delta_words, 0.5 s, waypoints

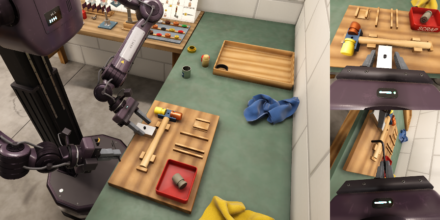R -165 683 472, 78 49 38, 45 -87 21, 4. L -89 763 657, 72 64 -26, -35 0 -94, 54. Base. Camera 825, -1 71 70, 100 1 0

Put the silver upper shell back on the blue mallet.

R right 0 close 4 L down 4 near 1 tipaway 0 close 40 B500500500
